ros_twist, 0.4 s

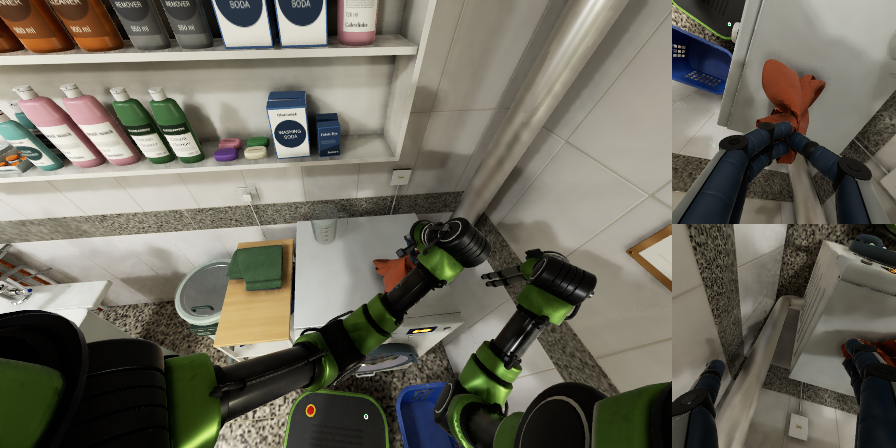R 497 -478 1090, 47 0 -88, -44 87 -23, 126, tips 0 -75 146, 12 74 147, -12 74 147. L 498 -196 1121, 20 -7 -98, 86 49 14, 0, tips 0 13 143, 12 0 145, -12 0 145. Base. Head 5 48. Camera 112 4 1674, 66 6 -75, 9 -100 0

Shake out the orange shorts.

right_twist: {linear: {x: 0.000, y: 0.000, z: 0.000}, angular: {x: 0.00, y: 0.00, z: 0.00}}
right_gripper: {position: 0.126}
right_thumb: {thumb_x: 0.000, thumb_y: 0.000, thumb_z: 0.000}
right_index: {index_x: 0.000, index_y: 0.000, index_z: 0.000}
right_middle: {middle_x: 0.000, middle_y: 0.000, middle_z: 0.000}
left_twist: {linear: {x: 0.004, y: 0.072, z: 0.125}, angular: {x: -0.04, y: -0.23, z: -0.09}}
left_gripper: {position: 0.000}
left_thumb: {thumb_x: 0.000, thumb_y: 0.000, thumb_z: 0.000}
left_index: {index_x: 0.000, index_y: 0.000, index_z: 0.000}
left_middle: {middle_x: 0.000, middle_y: 0.000, middle_z: 0.000}
cmd_vel: {linear: {x: 0.000, y: 0.000}, angular: {z: 0.000}}
head: {pan: 0.00, tilt: 0.00}
